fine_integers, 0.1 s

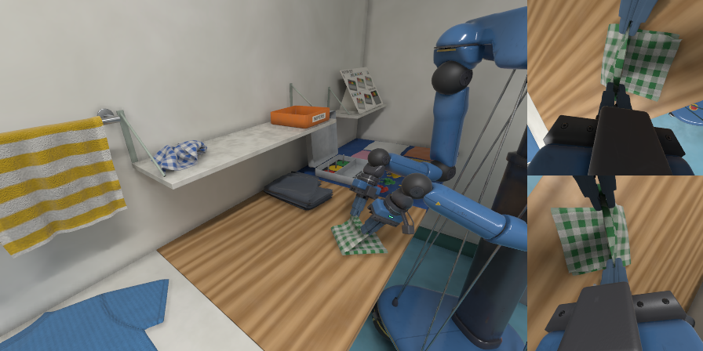R 425 -121 871, 44 27 -86, 89 -5 44, 3. L 433 -12 873, 41 -31 -86, -89 5 -45, 9. Base. Camera 811 650 1408, -6 -91 -41, -99 9 -6
42543,-12065,87099,20432,20670,7815,317,43251,-1208,87279,-19368,21968,-7946,851,0,0,0

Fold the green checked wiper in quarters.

40228,-11839,85028,19819,20276,8386,0,40889,-967,85167,-18738,21661,-8609,471,22,-1,-1
